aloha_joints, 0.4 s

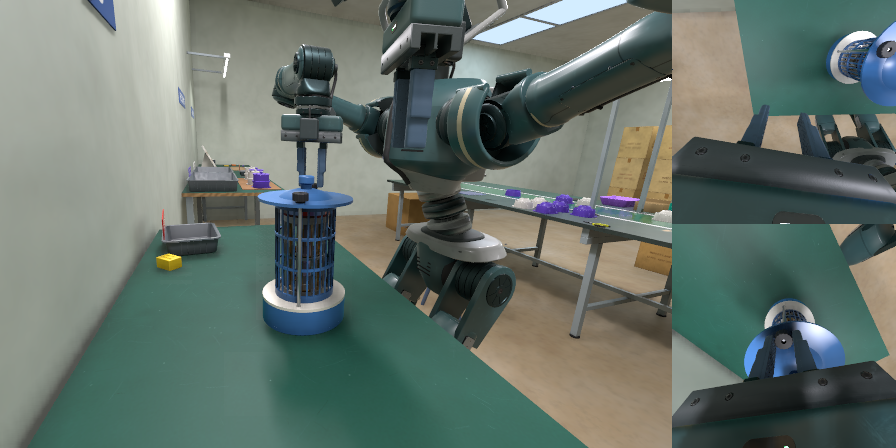R joints 106 0 -92 90 -74 88 -155, 374 89 252, 0 0 -100, -90 44 0, 25. L joints 160 74 -138 112 112 -103 -162, 351 382 333, 0 0 -100, -26 -97 0, 40. Torso joints 404. Base. Camera 554 698 320, -35 -91 -24, -94 35 4
[2.793, 1.296, -2.412, 1.952, 1.956, -1.803, -2.829, 0.37, 1.847, 0.006, -1.602, 1.567, -1.297, 1.541, -2.700, 0.22, 0.404, 0.000, 0.000, 0.000]

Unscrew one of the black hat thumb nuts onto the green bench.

[2.794, 1.297, -2.412, 1.952, 1.956, -1.803, -2.830, 0.37, 1.849, 0.003, -1.606, 1.567, -1.295, 1.537, -2.669, 0.35, 0.404, 0.000, 0.000, 0.000]
